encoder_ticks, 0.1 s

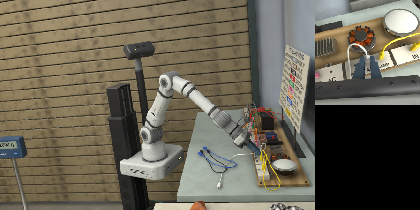R joints 17 28 95 51 23 -68, 743 -138 885, 70 11 -71, 16 -99 0, 11. Torso joints 307. Base. Camera 1146 -1566 1534, -53 81 -25, 85 51 -12
2243,2366,3129,2632,2315,1274,11,307,0,0,2048

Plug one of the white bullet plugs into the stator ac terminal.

2242,2378,3126,2641,2310,1263,0,307,0,0,2048
